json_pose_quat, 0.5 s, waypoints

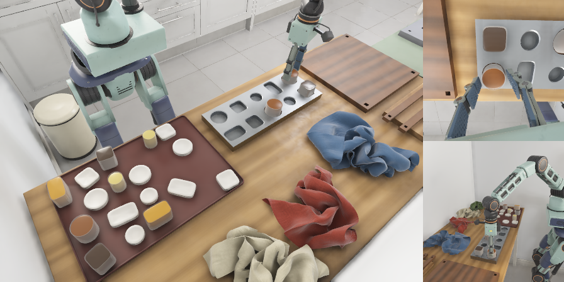R 420 470 66, 0 -1 -100, 25 -97 1, 61. Base. Camera 868 -256 669, -48 40 -78, 62 79 2
{"arm": {"position": [0.420, 0.470, 0.066], "rotation": [0.005, 0.992, 0.126, -0.001], "gripper": 0.061}, "base": [0.000, 0.000, 0.000]}

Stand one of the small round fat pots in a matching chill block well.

{"arm": {"position": [0.413, 0.404, 0.124], "rotation": [0.003, 0.993, 0.122, -0.003]}}
